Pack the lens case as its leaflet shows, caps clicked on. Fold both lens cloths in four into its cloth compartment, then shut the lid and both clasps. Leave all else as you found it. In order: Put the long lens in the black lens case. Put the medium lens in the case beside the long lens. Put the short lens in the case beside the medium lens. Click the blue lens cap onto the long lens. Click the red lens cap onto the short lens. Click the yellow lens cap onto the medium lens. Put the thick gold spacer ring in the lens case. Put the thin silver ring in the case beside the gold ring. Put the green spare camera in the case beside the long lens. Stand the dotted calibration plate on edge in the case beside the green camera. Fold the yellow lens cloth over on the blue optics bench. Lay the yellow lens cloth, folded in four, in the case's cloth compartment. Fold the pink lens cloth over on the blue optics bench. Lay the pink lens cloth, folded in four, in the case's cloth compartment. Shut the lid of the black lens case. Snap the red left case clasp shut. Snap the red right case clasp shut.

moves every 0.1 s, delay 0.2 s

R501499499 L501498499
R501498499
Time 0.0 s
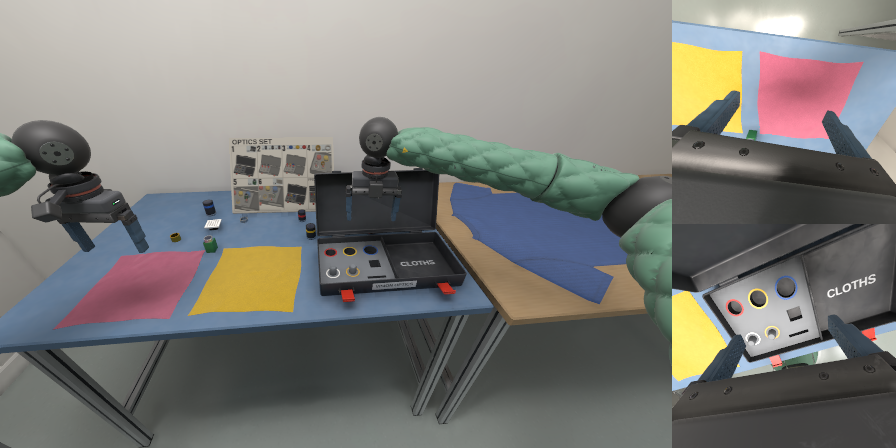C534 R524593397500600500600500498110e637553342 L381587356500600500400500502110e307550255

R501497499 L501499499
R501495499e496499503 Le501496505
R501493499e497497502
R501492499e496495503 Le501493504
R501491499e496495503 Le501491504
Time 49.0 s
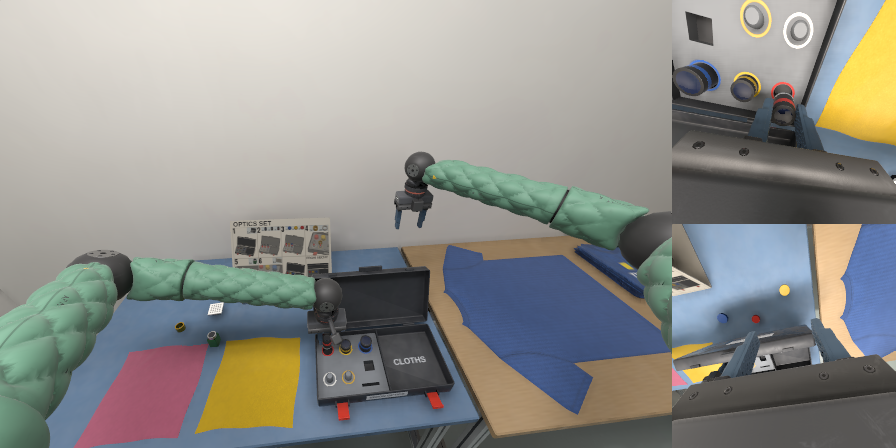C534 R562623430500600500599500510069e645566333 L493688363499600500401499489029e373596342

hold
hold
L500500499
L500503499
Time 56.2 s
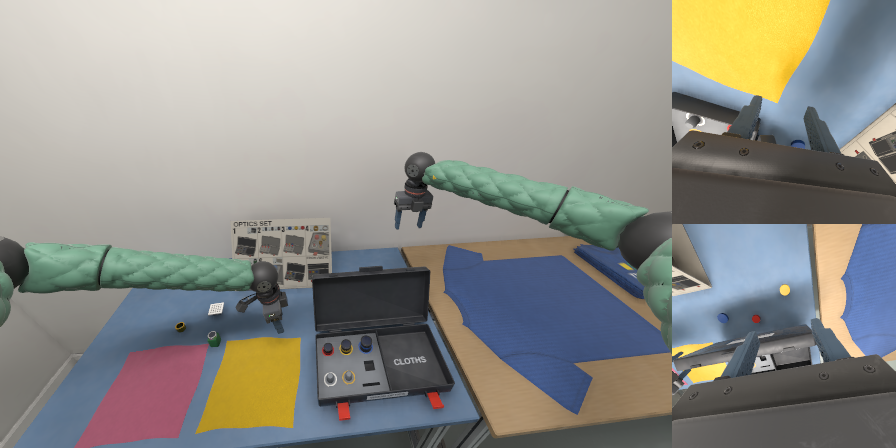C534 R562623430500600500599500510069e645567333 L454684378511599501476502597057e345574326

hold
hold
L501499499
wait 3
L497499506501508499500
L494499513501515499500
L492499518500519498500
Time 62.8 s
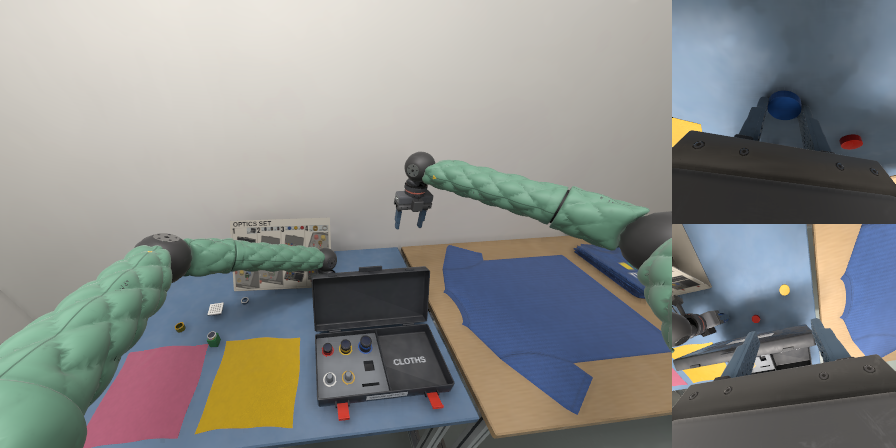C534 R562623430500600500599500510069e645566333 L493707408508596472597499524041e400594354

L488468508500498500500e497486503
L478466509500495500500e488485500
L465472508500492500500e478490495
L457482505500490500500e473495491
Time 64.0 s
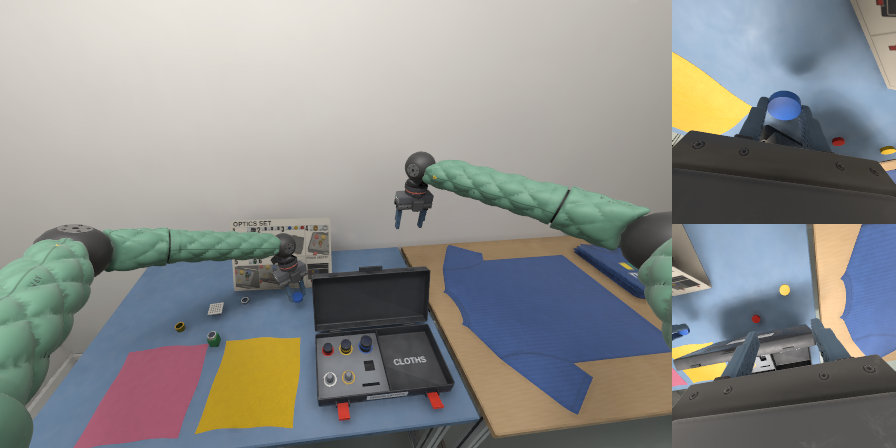C534 R562623430500600500599500510069e645566333 L462688407518596478578500563041e368580343

L478492479500480500500e477497483
L481493479500481500500e478497483
L486493478500480500500
L493494477500481500500
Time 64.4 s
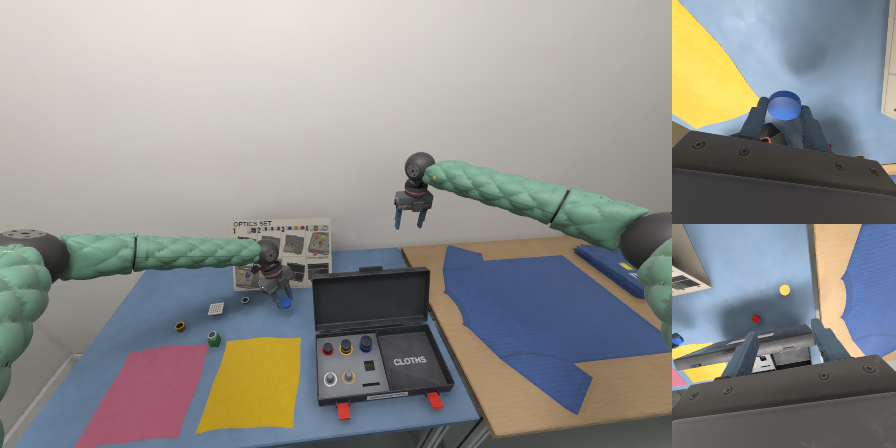C534 R562623430500600500599500510069e646567333 L453686398524596484557500582041e355577334

L498495476500481500500
L502496476500481500500
L507496475499480500500
L510496475500480500500e496500496
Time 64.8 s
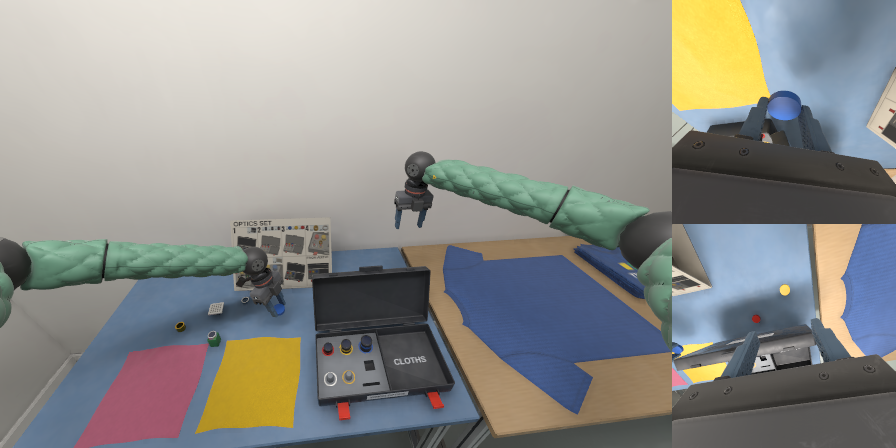C534 R562623430500600500599500510069e646566333 L450684389527596492532499595041e345574326

L512496474500481500500e497500497
L512497474500480500500e499503498
L512497474500480500500e499505498
L513497475500480500500e500507499
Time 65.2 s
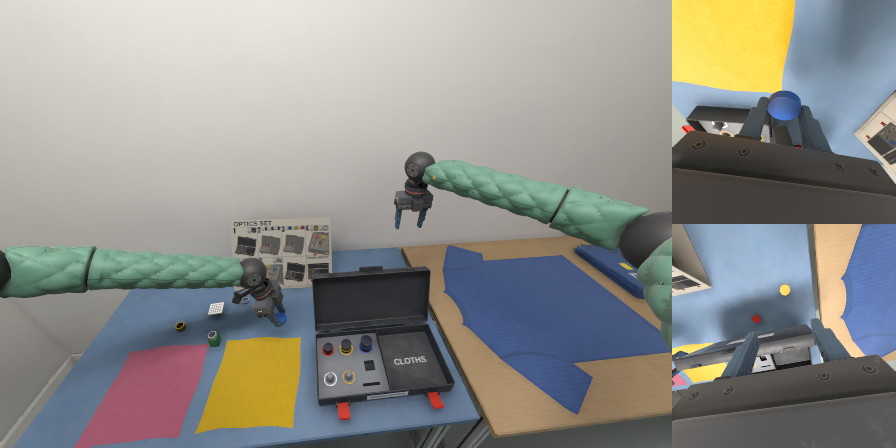C534 R562623430500600500599500510069e646567333 L454683380529596499505499600041e341574322

L515496478500480500500e503507502
L518497481500480500500
L524497484500480500500
L530497486500480500500
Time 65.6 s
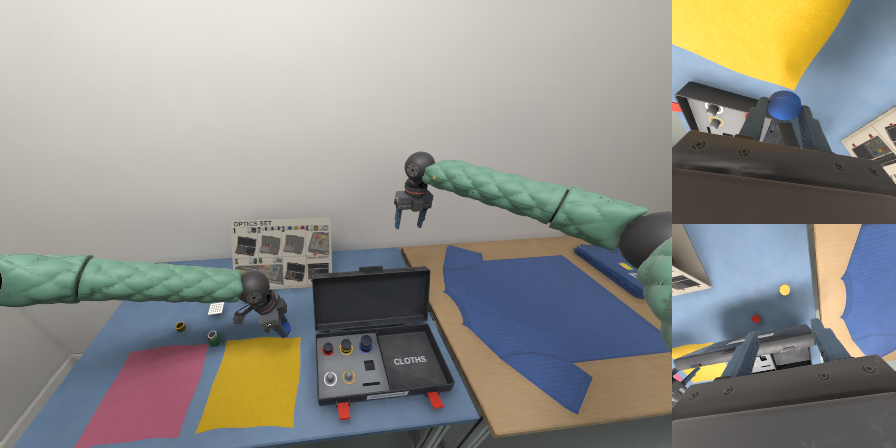C534 R562623431500600500599500510069e646567333 L460682371528596507476499597041e339575320

L537496491500480500500
L540496495500481500500
L543497497500480500500e535518528
L543497497500480500500
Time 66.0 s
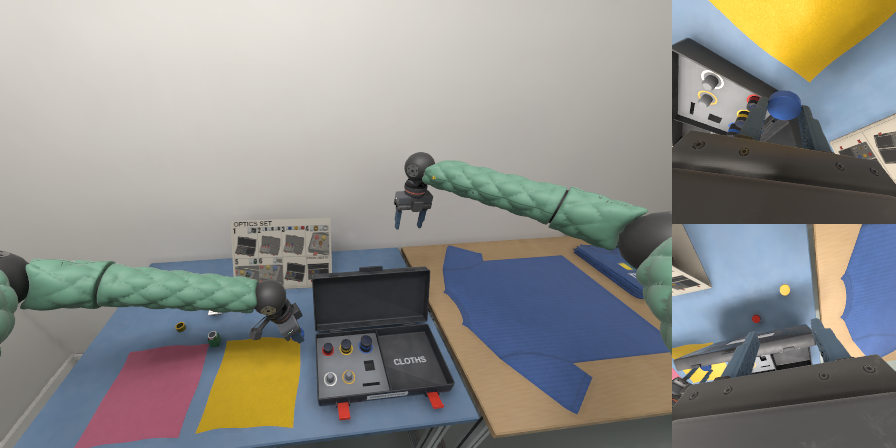C534 R562623431500600500599500510069e645567334 L472682366525596514450500587041e345581324

L542496498501480500500
L542496497501480500500
L542496497501480500500e543523523
L541497498500480500500e544521522
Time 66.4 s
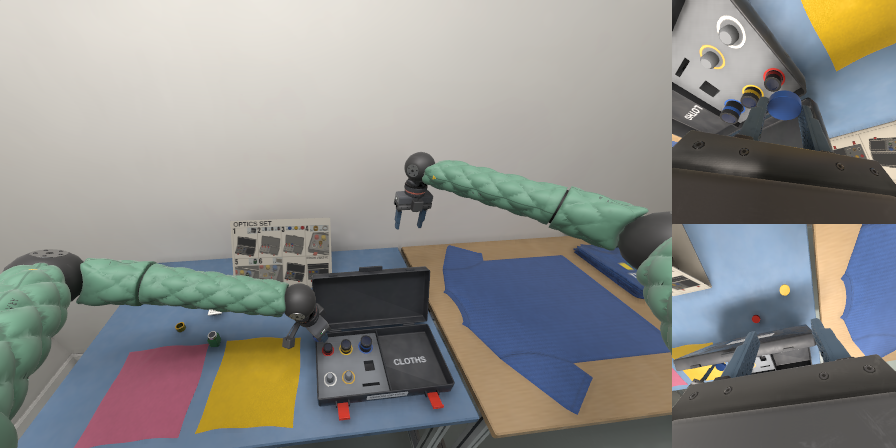C534 R562623430500600500599500510069e645567333 L489681366519596521427499569041e358589334

L543499500500481499500e547520521
L543501502500482500500e548521519
L545504504501484500500e551521518
L544506505501486500500e551521515
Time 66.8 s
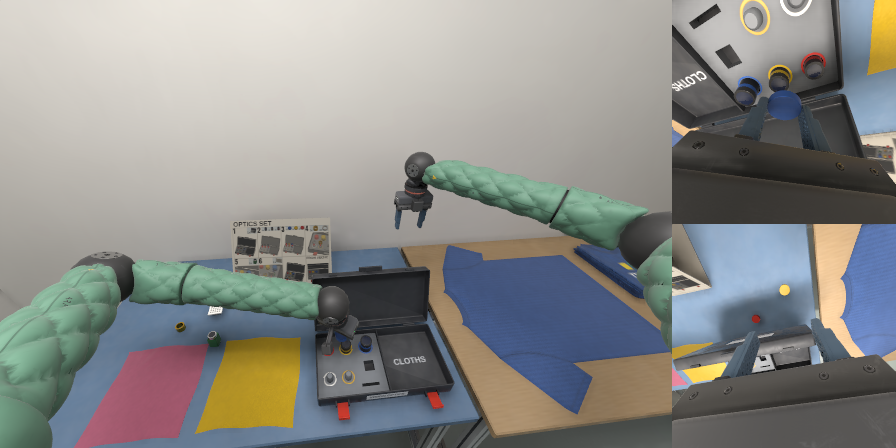C534 R562623430500600500599500510069e645567333 L507680366513596525411500546041e375598343

L534505504501490500500e540516510
L522503502500493500500e527511506
L508501501
L502499499500499499500
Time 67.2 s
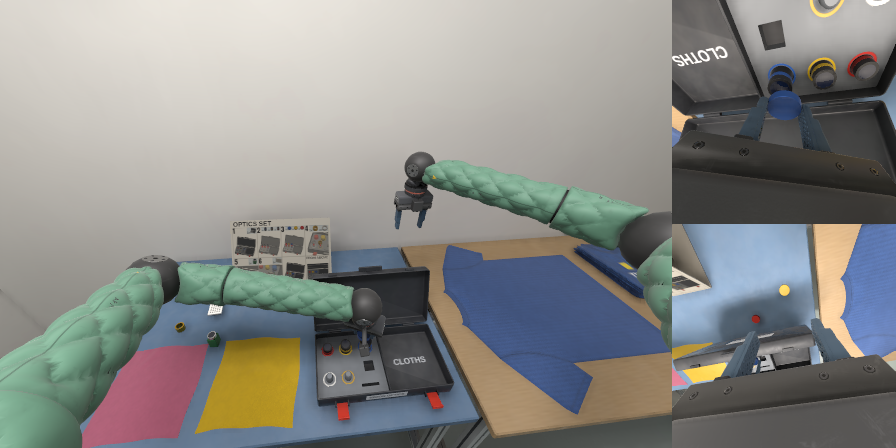C534 R562623430500600500599500510069e644566333 L522683368507596528405499530041e394605348

hold
L499499499
hold
hold
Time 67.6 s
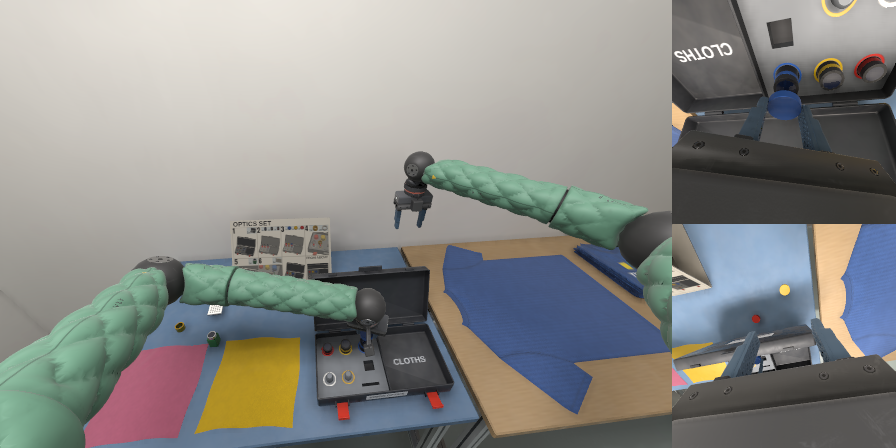C534 R562623430500600500599500510069e645566333 L524683368508596528404500528041e396606349

hold
L499499499
L499499499
hold
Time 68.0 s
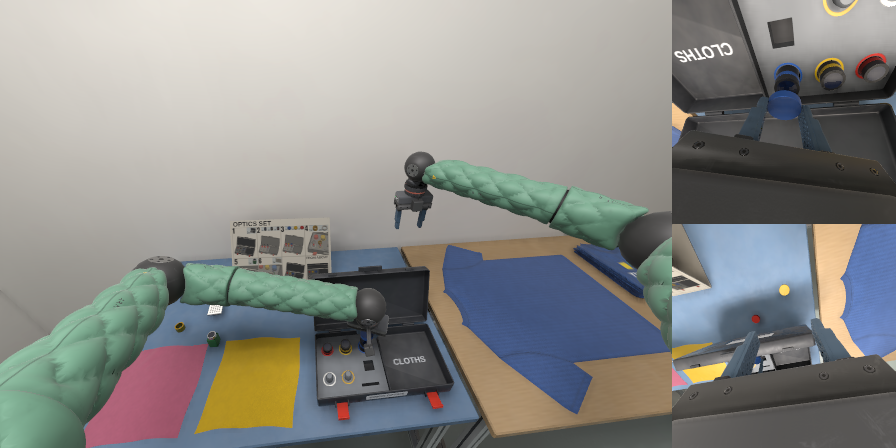C534 R562623430500600500599500510069e644566333 L524683368508596528404500528041e396606349

hold
hold
L499501499
L499504499
L499507499
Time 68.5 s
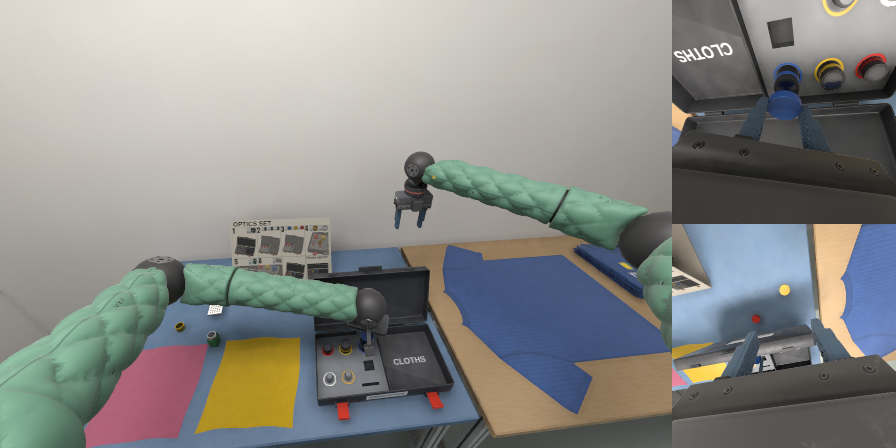C534 R562623430500600500599500510069e645566333 L524683368508596528404500528041e397606349

L499509499
L498510499
L498510499
L499507499
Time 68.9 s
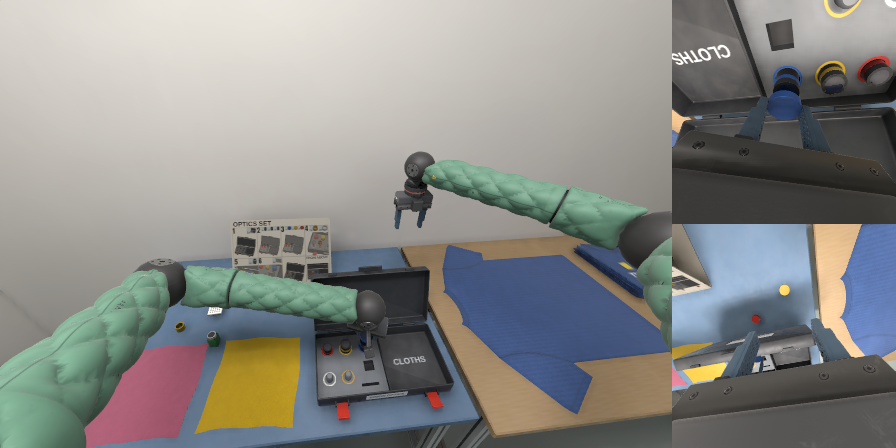C534 R562623430500600500599500510069e645566333 L524686368508596528404500528041e397608348

L499504499
hold
hold
hold
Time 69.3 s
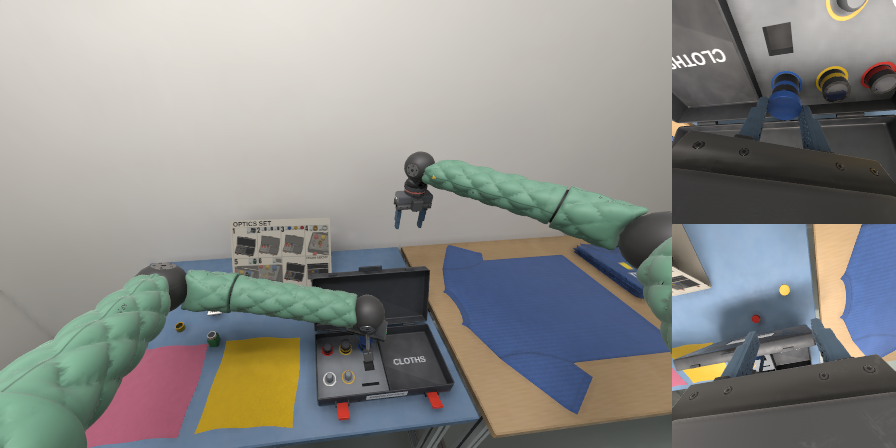C534 R562623430500600500599500510069e645566333 L524690368508596528404500528041e397610348

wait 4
L499498498
hold
L500500499
L500501499
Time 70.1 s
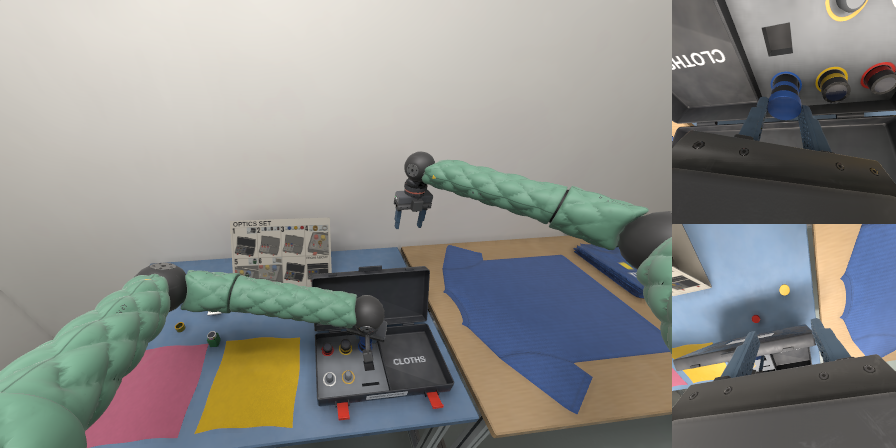C534 R562623430500600500599500510069e645566333 L524690368508596528404500528041e397610347

L499502499
L499502499
L499502499e505499502
L499501499e505499502
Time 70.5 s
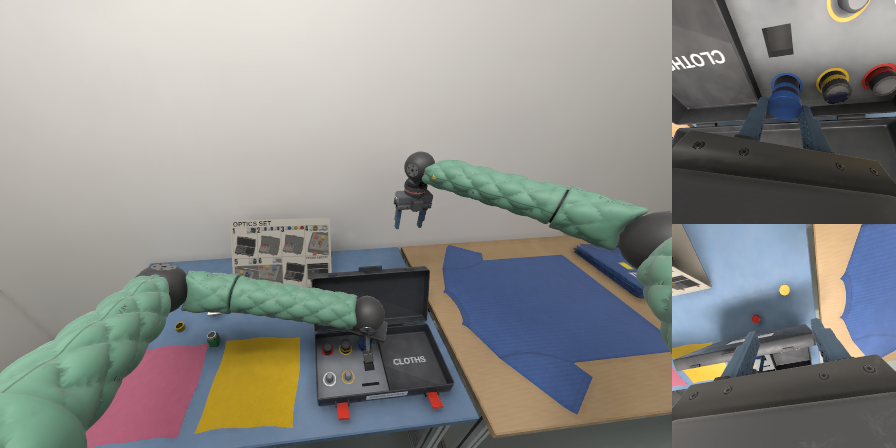C534 R562623430500600500599500510069e644566333 L524691368508596528404500528041e397611347

L499501499
hold
hold
hold
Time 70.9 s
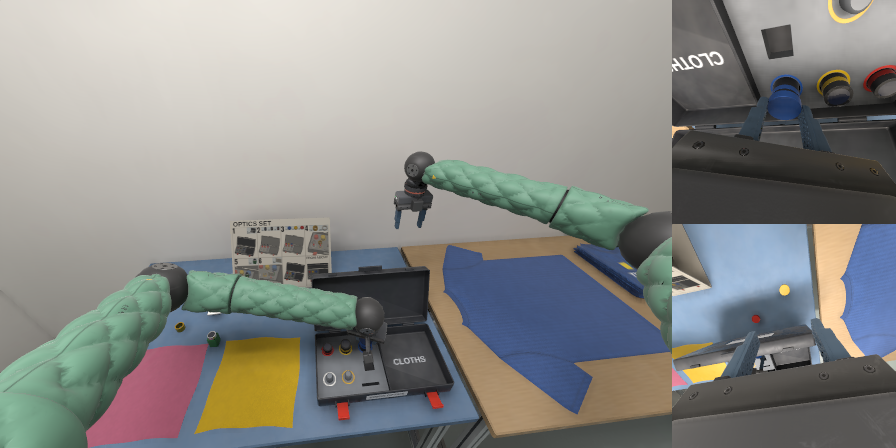C534 R562623430500600500599500510069e644566333 L524692368508596528404500528041e397610348

L499500499
L499501499
L499502499
L499502499
L499503499500500501500
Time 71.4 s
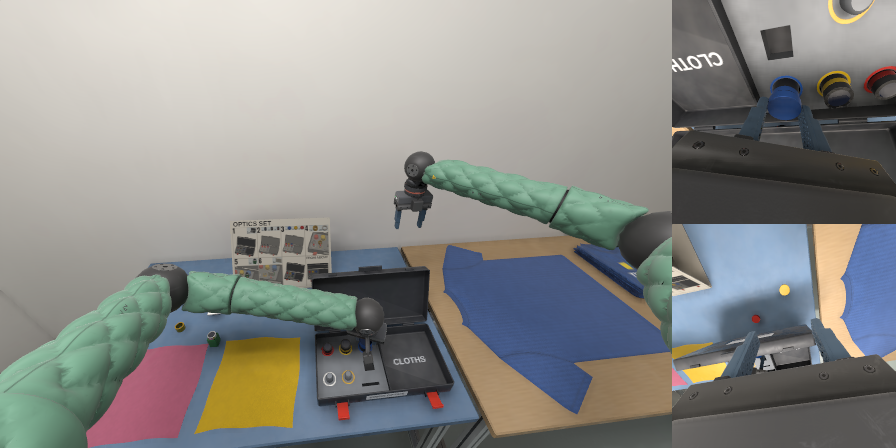C534 R562623430500600500599500510069e645566333 L524693368508596528404500528041e397611348

L499504499
L499505499
L499506499
L499506499
L499507499500500500500
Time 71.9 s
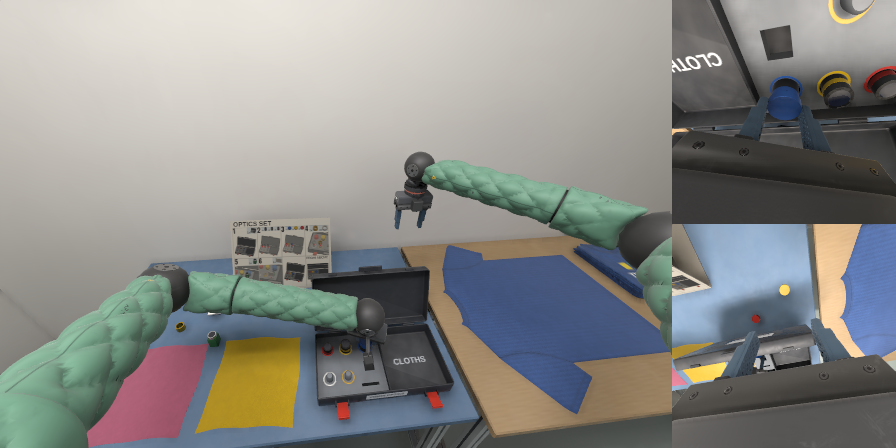C534 R562623431500600500599500510069e645567334 L524693369507596528404499528041e398611348

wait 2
L499504499
L499502499
L499499499
L499497499
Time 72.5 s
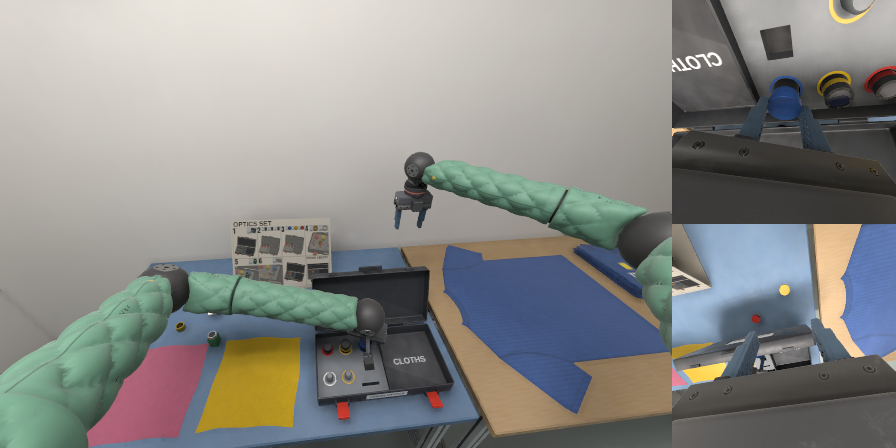C534 R562623431500600500599500510069e644567334 L524693369507596528404499528041e398611348

L499495499
L499493498
hold
hold
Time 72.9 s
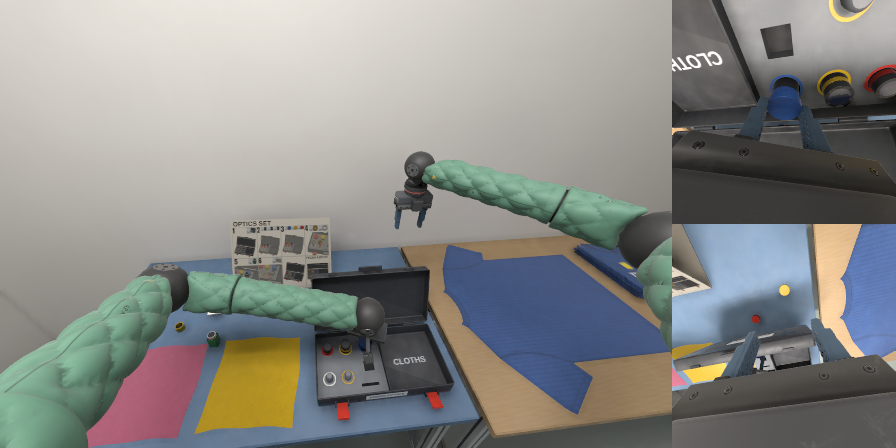C534 R562623430500600500599500510069e644566333 L524692368507596528404499528041e398611347

hold
hold
L499501499
L499502499
L499503499
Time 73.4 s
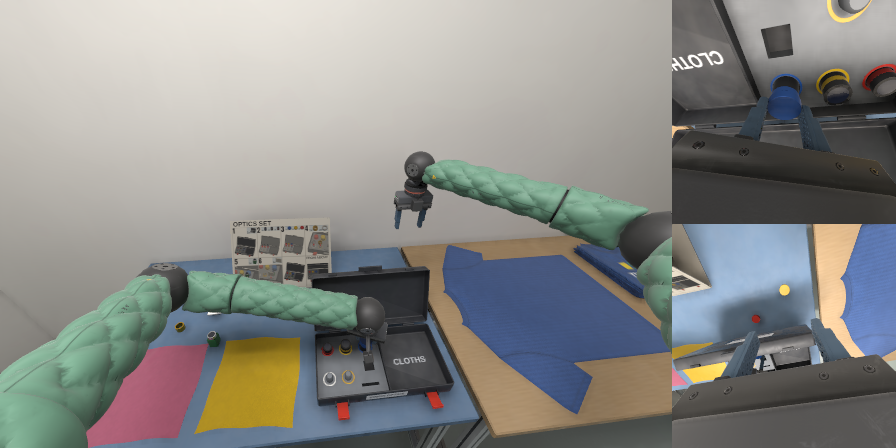C534 R562623430500600500599500510069e645566333 L524691368507596528404499528041e397611348

L499502499
hold
hold
L499500499500500500515
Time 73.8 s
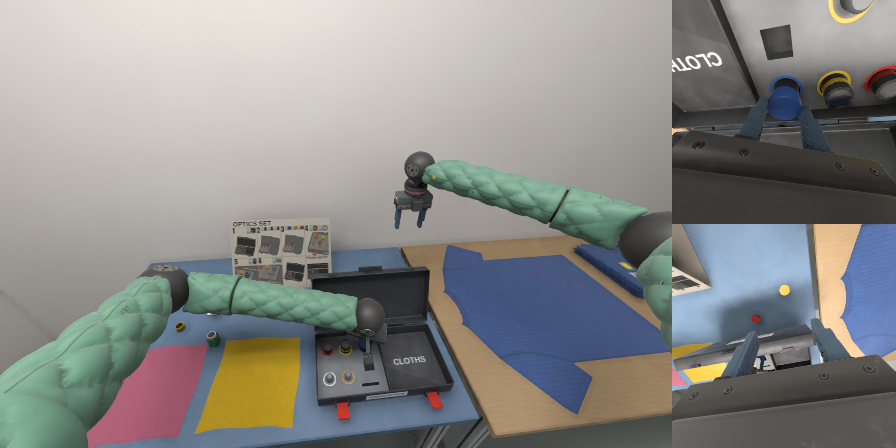C534 R562623430500600500599500510069e645566333 L524693368507596528404499528041e398611347

hold
hold
hold
hold
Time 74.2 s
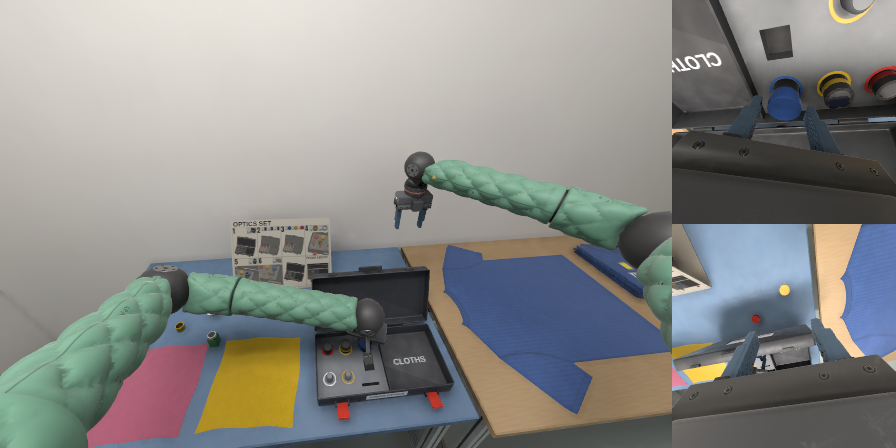C534 R562623430500600500599500510069e644566333 L524693368507596528404499528056e398612347

hold
L498489496e501494503
L497479494e497489504
L490471493500503499500e488483503
L482472493500507499500
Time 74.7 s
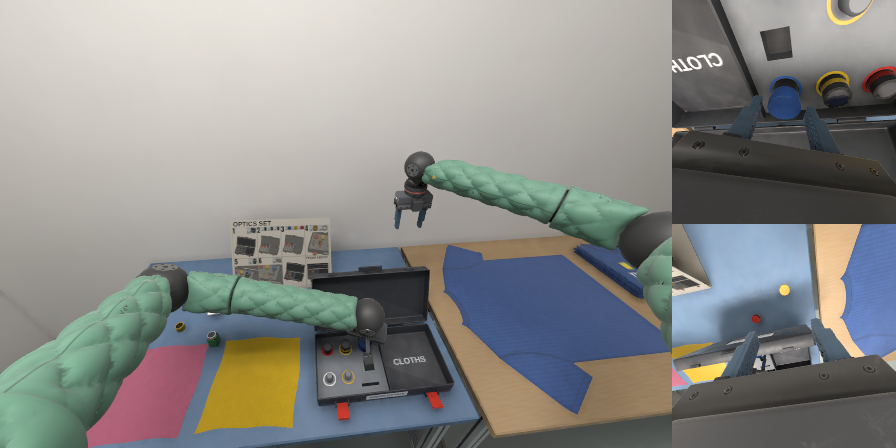C534 R562623430500600500599500510069e645566333 L524691367507596528404499528056e397611347

L469479496500513499500
L459491498500517500500
L453498500500519500500e454480485
L455499499500519500500e456479484
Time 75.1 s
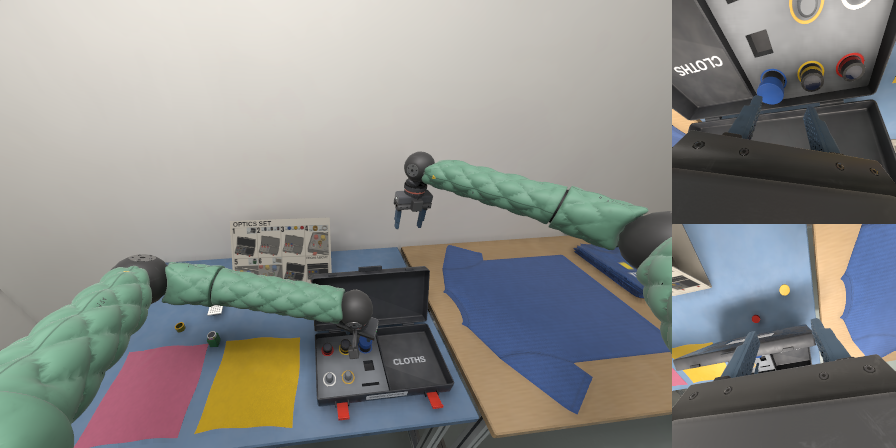C534 R562623430500600500599500510069e644566333 L515682366512596527408500540056e388603347

L456498500500519499500e458479482
L455500499500519500500e458479480
L454499499500519500500e459478479
L455499499500519500500e462480478
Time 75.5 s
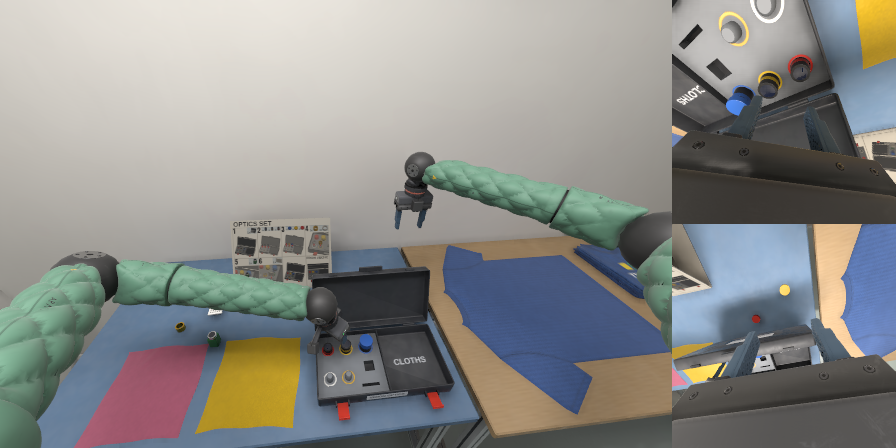C534 R562623430500600500599500510069e645566333 L497682366519595523423500563056e369595340

L455499499500519499500e465478478
L454499499500520499497e467478477
L457498501500519500500
L457499503500519500500
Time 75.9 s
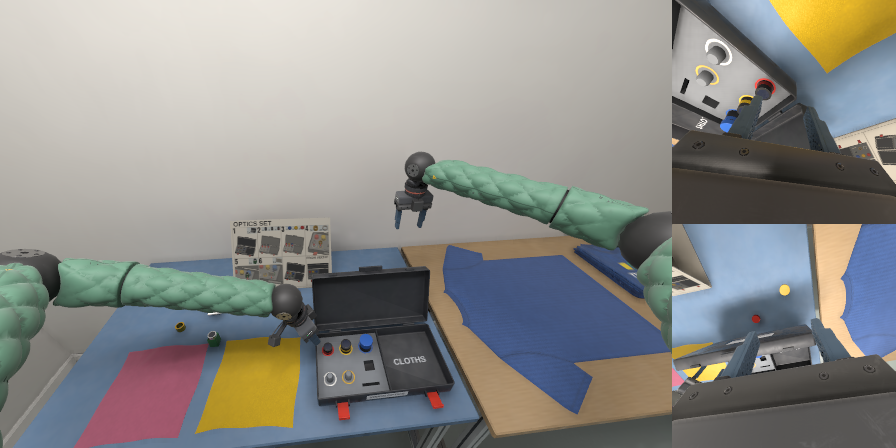C534 R562623430500600500599500510069e645566333 L479682366525595518443500582056e352585330

L464500507500519500500
L472501511500519499500
L480501514500520499500
L486501514499520499500e504492506
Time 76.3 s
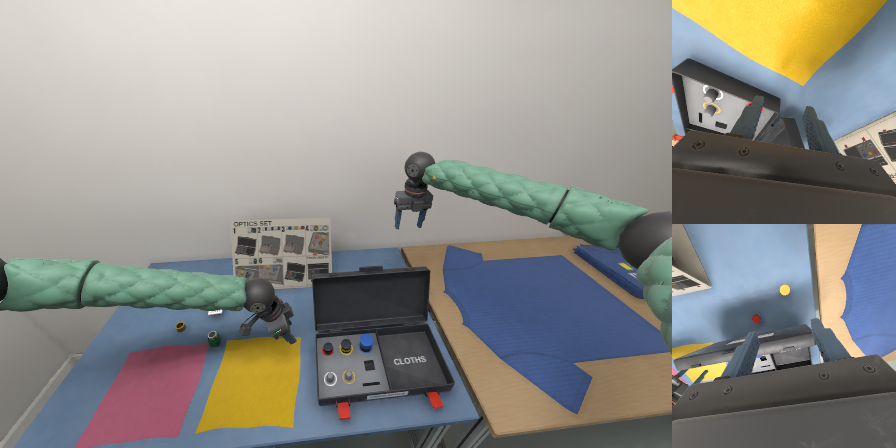C534 R562623431500600500599500510069e646567334 L463682368530595510467500594053e340578320

L489501516499519499500e509493511
L491500518500519499500
L492501519500519499500
L492501520500520498500
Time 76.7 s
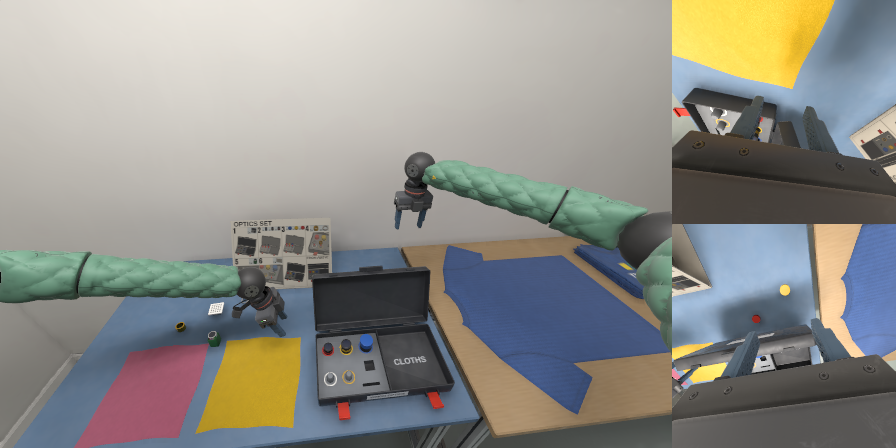C534 R562623431500600500599500510069e645566333 L457683375533594501494501600053e339573320

L492501520500519498500
L491501520500519498500
L493501519500519499500e516507515
L496502517500519499500e518506517
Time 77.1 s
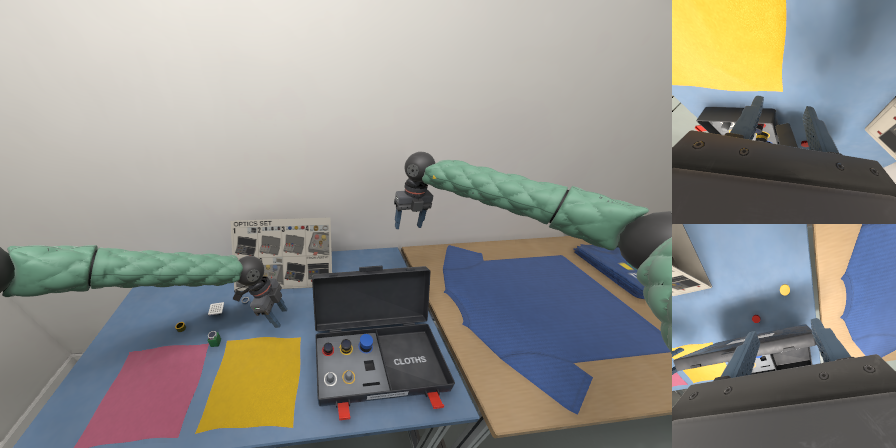C534 R562623430500600500599500510069e646566333 L453684384535593491521501598053e342574322

L501502518500520499500
L504503517500519498500
L512503517499519498500
L518504516498519499500
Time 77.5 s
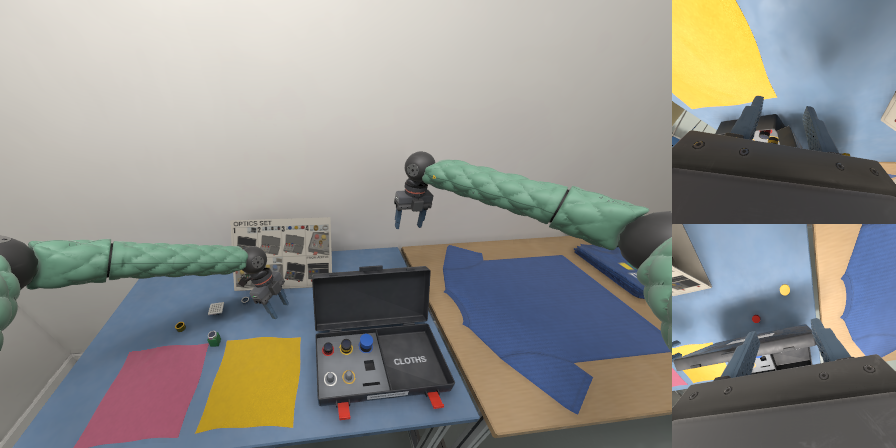C534 R562623430500600500599500510069e646566333 L452685391533593481547501588053e347575327

L527505515498519499500e543514531
L531506514498519498500e547516531
L533506513498518498500e548516529
L534506513498519498500e551518528
